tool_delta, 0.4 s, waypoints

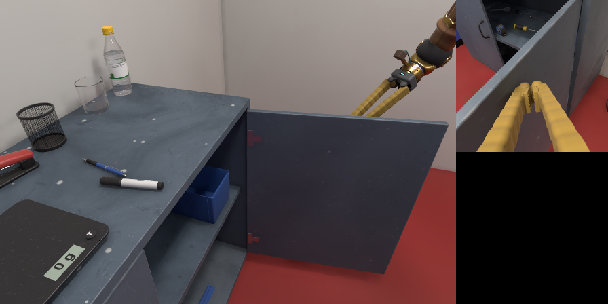R 380 486 834, -75 57 -32, -39 0 92, 0. Camera 1213, -2 57 82, 100 4 0

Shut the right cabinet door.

R519455527500500500500
